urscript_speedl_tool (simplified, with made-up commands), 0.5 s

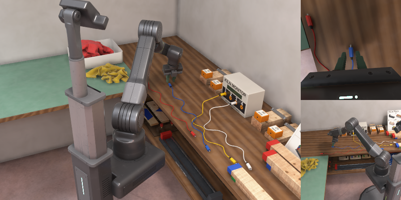R 120 1077 1977, -8 94 33, 97 0 24, 27. Base. Camera 1944, 0 52 85, 100 0 0

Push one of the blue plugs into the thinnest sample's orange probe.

speedl(in_tool([-0.009, 0.002, 0.024, 0.00, 0.01, -0.02]), a=5)
rq_move(193)
set_base([0.000, 0.000, 0.000])
